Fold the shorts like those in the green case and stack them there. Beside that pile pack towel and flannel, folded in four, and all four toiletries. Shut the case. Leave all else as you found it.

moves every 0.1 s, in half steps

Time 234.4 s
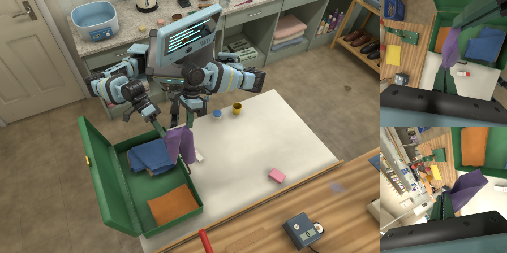C554 R469716393553558438473581552004e385717470 L493715405492589456459537583003e563701454

B501498548
B501497558
B501497566
B501497572
B501497575
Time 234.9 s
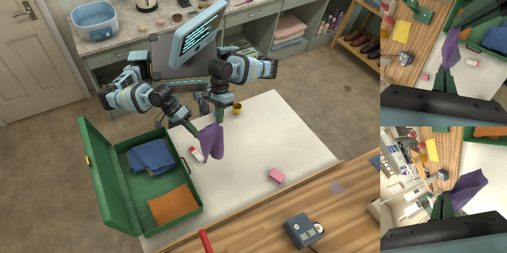C554 R508716393567558453461581544004e405717449 L528715411503589455439537570003e581701473

B501496575
B501496572
B501497567
B501497559
B501498550
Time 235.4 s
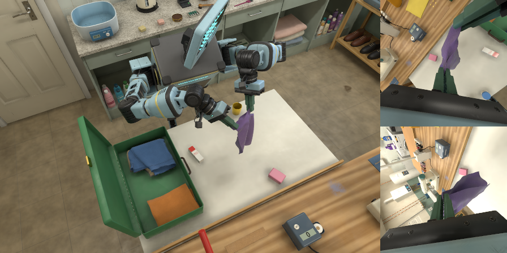C554 R545716403577558472451581533004e432717431 L560715425514589457424537553003e596701500

B501498539
B501499526
B500499513
hold
hold
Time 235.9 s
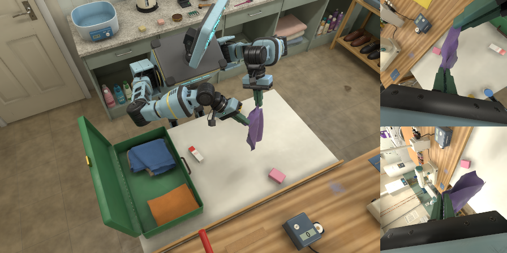C554 R554716407578558477449581529004e442717426 L567715430517589458420537547003e599701510

hold
hold
R500500500500500500500 L500500500500500500500
hold
hold
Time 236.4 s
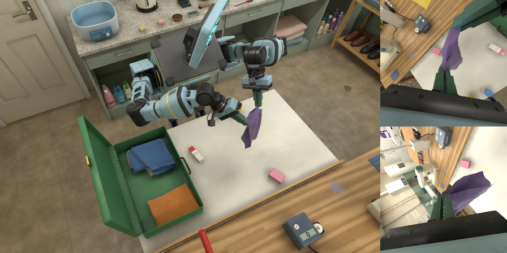C554 R554716407579557477449581529004e441718426 L567715430517589458420537548003e599701510

hold
hold
hold
hold
hold
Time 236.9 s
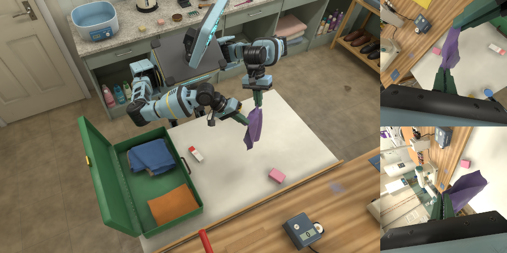C554 R554716407578558477449581529004e441718426 L567715430517589458420537548003e599701510

hold
hold
hold
hold
hold
